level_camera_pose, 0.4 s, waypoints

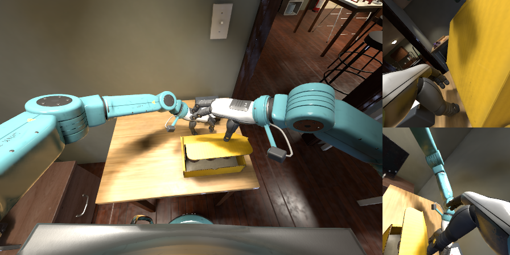R 55 337 242, -31 94 16, -82 -35 46, 96, tips 15 -10 124, 21 104 125, 4 105 125. L 52 533 360, 22 97 -7, -96 21 -18, 54, tips 15 -12 125, 21 -81 125, 4 -81 125. Base. Camera 1370, 0 81 58, 100 0 0
R514584310469594516418465546096t500500500i500500500m500500500 L513633340522597493404521482054t500500500i500500500m500500500 B500500500

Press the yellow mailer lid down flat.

R514591304470594516417466545096t500500501 L514633338522597493404521482054t500500499m500500499
